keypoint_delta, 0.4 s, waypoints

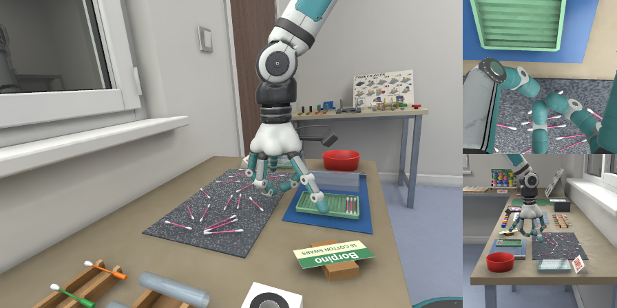R 74 214 463, -4 100 1, -98 -4 -20, 13, tips 0 -15 132, 113 -36 129, 9 12 133, -9 12 133, -111 -36 131. Base. Camera 246, -3 25 97, 99 11 0

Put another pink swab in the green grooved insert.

R448522514512498508509501489t500500500i500500500m501500500r500500500l498500498 B501500500
